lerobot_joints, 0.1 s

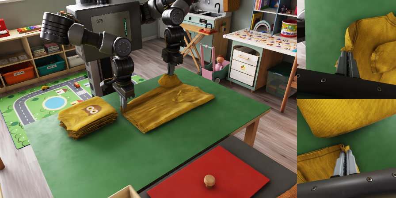R joints 106 14 -117 101 -67 21 80, 477 -128 40, -17 -1 -99, -98 -8 17, 4. L joints 120 23 -124 123 -56 20 101, 417 177 92, -13 -1 -99, 99 9 -13, 3. Torso joints 589. Base. Camera 1337 -475 626, -75 41 -52, 51 86 -5
{"right_j1.pos": 105.8, "right_j2.pos": 14.4, "right_j3.pos": -116.8, "right_j4.pos": 101.1, "right_j5.pos": -66.6, "right_j6.pos": 20.6, "right_j7.pos": 80.3, "right_grip.pos": 3, "left_j1.pos": 120.1, "left_j2.pos": 22.5, "left_j3.pos": -124.2, "left_j4.pos": 122.7, "left_j5.pos": -56.3, "left_j6.pos": 20.0, "left_j7.pos": 100.6, "left_grip.pos": 2, "t1.pos": 589.4, "forward.pos": 0.0, "left.pos": 0.0, "turn_left.pos": 0.0}

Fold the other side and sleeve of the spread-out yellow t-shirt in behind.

{"right_j1.pos": 106.1, "right_j2.pos": 12.6, "right_j3.pos": -117.7, "right_j4.pos": 95.2, "right_j5.pos": -68.2, "right_j6.pos": 26.9, "right_j7.pos": 75.9, "right_grip.pos": 0, "left_j1.pos": 121.9, "left_j2.pos": 22.0, "left_j3.pos": -125.4, "left_j4.pos": 114.9, "left_j5.pos": -57.0, "left_j6.pos": 28.6, "left_j7.pos": 94.0, "left_grip.pos": 0, "t1.pos": 588.5, "forward.pos": -0.1, "left.pos": 0.0, "turn_left.pos": 0.0}
